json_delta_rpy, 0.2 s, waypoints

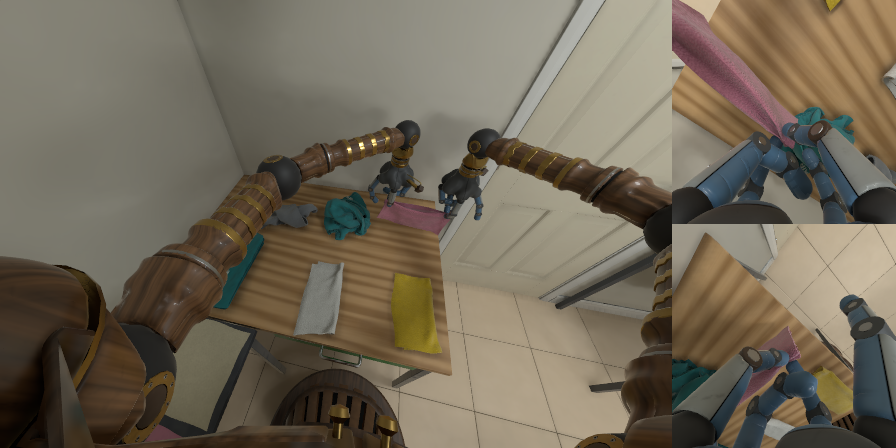R 785 -299 968, 0 0 -100, -100 6 0, 3, tips 0 -4 175, 110 0 180, -1 19 179, 26 0 113. L 802 -79 967, 0 0 -100, -100 6 0, 7, tips 0 10 178, -26 0 114, -2 -17 180, -55 0 179. Base. Head 11 49. Camera 116 12 1593, 64 12 -76, 18 -98 0

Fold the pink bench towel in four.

{"right": {"position": {"x": -18.6, "y": 9.7, "z": -1.0}, "rotation": {"roll": 0.1, "pitch": -0.4, "yaw": -0.2}, "grip": 0.00, "thumb": {"thumb_x": 0.0, "thumb_y": 7.6, "thumb_z": -5.6}, "index": {"index_x": -8.9, "index_y": 0.0, "index_z": 2.0}, "middle": {"middle_x": 0.5, "middle_y": -10.3, "middle_z": -5.3}, "ring": {"ring_x": -0.2, "ring_y": 0.0, "ring_z": -0.5}}, "left": {"position": {"x": -6.7, "y": 6.8, "z": -1.2}, "rotation": {"roll": 0.1, "pitch": 0.1, "yaw": -3.1}, "grip": 0.00, "thumb": {"thumb_x": 0.0, "thumb_y": -9.0, "thumb_z": -5.1}, "index": {"index_x": 0.1, "index_y": 0.0, "index_z": 0.0}, "middle": {"middle_x": 1.3, "middle_y": 11.1, "middle_z": -5.8}, "ring": {"ring_x": -0.3, "ring_y": 0.0, "ring_z": -0.1}}, "base": {"forward": 0.3, "left": 0.0, "turn_left": 0.0}}
